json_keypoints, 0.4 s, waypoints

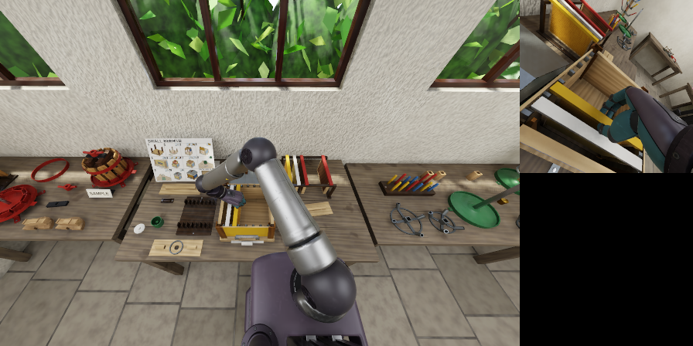R 448 275 947, -1 0 -100, 2 -100 0, 15, tips 15 31 125, 24 62 125, 6 61 125, -10 43 56, -22 42 51. Base. Head 0 52. Camera 18 156 1759, 61 0 -79, 0 -100 0
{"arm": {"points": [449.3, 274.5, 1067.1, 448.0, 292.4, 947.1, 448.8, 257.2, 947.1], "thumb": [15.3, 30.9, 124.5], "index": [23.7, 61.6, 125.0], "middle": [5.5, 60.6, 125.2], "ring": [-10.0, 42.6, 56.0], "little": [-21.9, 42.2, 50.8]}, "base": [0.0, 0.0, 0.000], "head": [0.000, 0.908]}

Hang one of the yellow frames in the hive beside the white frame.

{"arm": {"points": [449.4, 273.3, 1078.0, 447.9, 295.8, 958.1, 449.0, 251.5, 958.0], "thumb": [15.2, 25.9, 124.5], "index": [23.9, 65.7, 125.0], "middle": [5.6, 64.8, 125.2], "ring": [-10.5, 42.1, 56.6], "little": [-21.5, 42.2, 50.6]}, "base": [0.0, 0.1, 0.000]}
